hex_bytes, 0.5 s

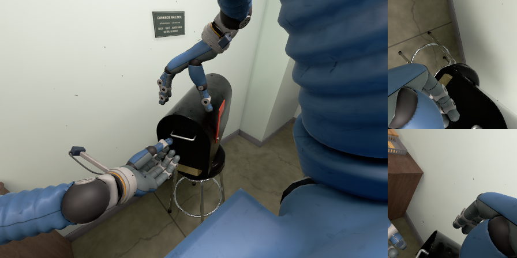R -32 287 550, 0 100 0, -94 0 34, 154, tips 26 -17 196, 37 167 199, 7 168 200, -22 168 194. L -101 422 444, 56 -7 82, 16 -97 -19, 30, tips 27 -47 198, 37 -103 200, 7 -103 200, -22 -104 194. Camera 1501, 0 60 80, 100 0 0

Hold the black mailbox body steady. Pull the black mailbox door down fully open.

7FD7FE8018008008000008008008008008008008008008008008008007997758E0671AAE5F8CE0800800800800800800800800800800800800
